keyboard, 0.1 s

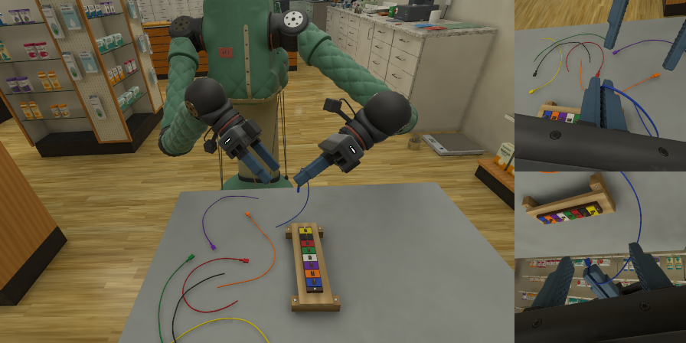R 5 333 492, 62 70 -35, 26 24 93, 67. L 67 329 450, -82 52 -24, -1 40 92, 3. Camera 1300, -4 56 83, 100 7 0

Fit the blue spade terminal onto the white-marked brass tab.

R> a1 f5 s5 i3 e2 l1 z33 L> d2 f9 s16 i4 l2 x3
